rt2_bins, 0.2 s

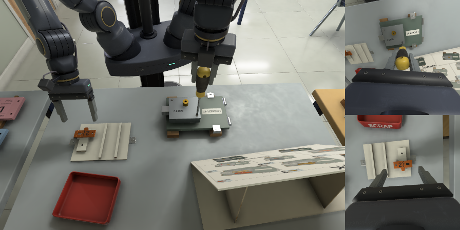R 449 -322 82, 40 -10 -91, -26 -97 0, 88. L 539 47 230, -3 1 -100, 47 88 0, 33. Base. Camera 870 -126 582, -56 15 -82, 28 96 -2

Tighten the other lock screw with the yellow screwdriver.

0 128 128 128 128 128 128 51 128 127 128 128 128 38 200 128 128 128
